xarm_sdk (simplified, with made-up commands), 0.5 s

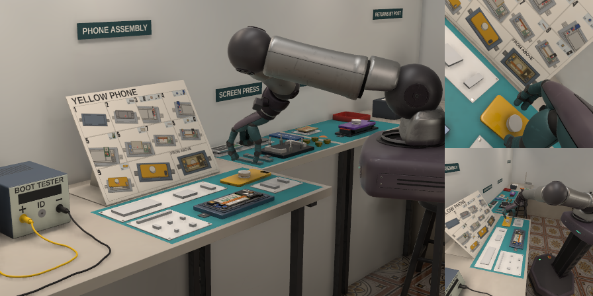R 501 -297 73, 0 0 -100, 97 -26 0, 50, tips 15 15 124, 24 79 125, 6 80 125, -10 40 66, -22 39 60. Camera 58 1382 525, 28 -93 -24, -96 -29 0
arm.set_servo_cartesian([501.5, -296.6, 73.0, -179.8, 0.0, 75.2])
arm.set_gripper_position(441)
arm.move_thumb(14.8, 14.8, 124.4)
arm.move_index(23.6, 79.2, 125.5)
arm.move_middle(5.9, 79.9, 125.0)
arm.move_ring(-10.0, 40.1, 66.0)
arm.move_little(-21.6, 39.3, 59.5)

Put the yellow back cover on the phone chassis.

arm.set_servo_cartesian([511.5, -330.7, 42.8, -180.1, 0.1, 78.3])
arm.set_gripper_position(447)
arm.move_thumb(14.8, 14.4, 124.4)
arm.move_index(23.6, 78.8, 125.5)
arm.move_middle(5.9, 78.8, 125.0)
arm.move_ring(-10.0, 40.1, 66.6)
arm.move_little(-20.6, 38.8, 59.5)
